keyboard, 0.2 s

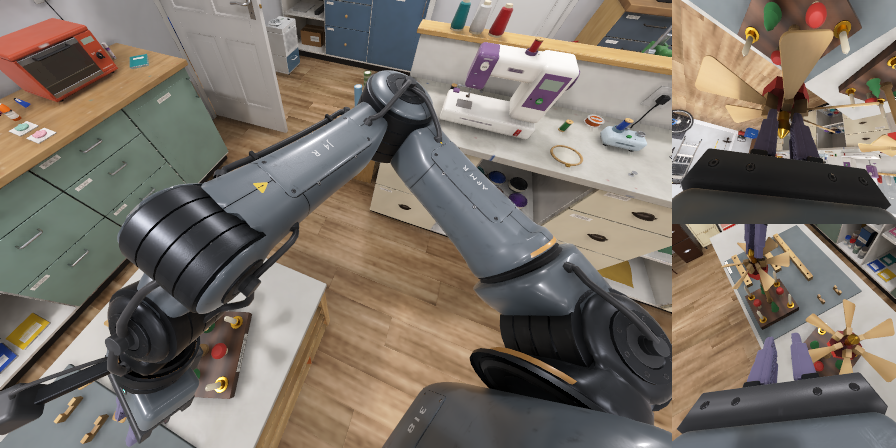R -250 364 -66, -48 72 -50, -72 -1 69, 23. L -427 450 -333, 61 79 7, -13 0 99, 21. Base. Camera 718, 0 86 51, 100 0 0

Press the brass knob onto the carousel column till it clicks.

L> a2 r6 x21
